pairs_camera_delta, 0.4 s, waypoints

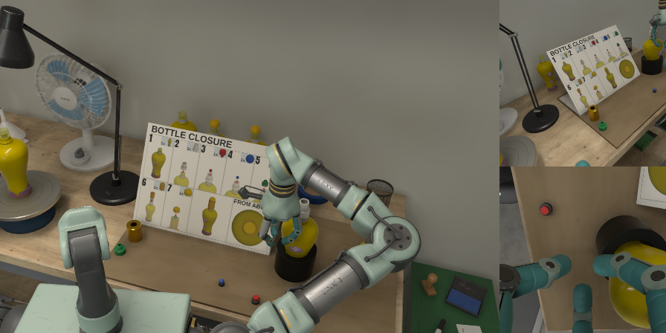R 67 173 1175, -4 80 59, 73 -38 56, 23, tips 0 -20 146, 17 9 146, -17 9 146. L -579 51 994, 78 -27 57, 62 20 -76, 142, tips 0 82 147, 71 -41 147, -71 -41 147. Base. Camera 1016, 6 -80 -59

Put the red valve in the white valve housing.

R: position x=-49 y=+138 z=+33 rotation rx=-0.1 ry=-2.9 rz=-1.1 grip=+3 thumb thumb_x=+0 thumb_y=-1 thumb_z=+1 index index_x=+2 index_y=+1 index_z=+1 middle middle_x=-1 middle_y=+1 middle_z=+1 | L: position x=+0 y=+0 z=+0 rotation rx=+0.1 ry=+0.0 rz=+0.0 | base forward=+0 left=+0 turn_left=+0.0
